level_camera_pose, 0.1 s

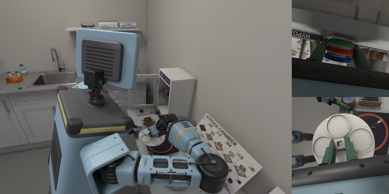R 52 654 728, -34 81 47, 81 1 58, 21. L -27 830 943, 84 53 11, -14 1 99, 58. Base. Camera 850, 1 49 87, 100 -2 0
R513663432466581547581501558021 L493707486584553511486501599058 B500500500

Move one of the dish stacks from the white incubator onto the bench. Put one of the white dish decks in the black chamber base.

R513663432466581547581501558012 L493709486584553511486501599054
